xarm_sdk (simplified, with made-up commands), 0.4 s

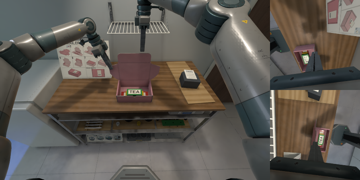R 731 -42 317, -9 0 -100, -100 0 9, 0. L 728 165 191, 0 -31 -95, 100 0 0, 2. Base. Head 0 47. Camera 137 1 604, 68 0 -73, 0 -100 0
right.set_servo_cartesian([731.2, -42.4, 316.6, 174.9, 0.0, -89.8])
right.set_gripper_position(0)
left.set_servo_cartesian([728.1, 164.7, 190.9, -179.9, 17.9, 90.2])
left.set_gripper_position(13)
base.move(0.0, 0.0, 0.0)
head.move(0.0, 47.0)

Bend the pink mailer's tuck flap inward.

right.set_servo_cartesian([723.6, -42.5, 297.4, 174.8, 0.0, -89.9])
left.set_servo_cartesian([728.0, 164.7, 189.9, -179.8, 17.8, 90.2])
left.set_gripper_position(0)
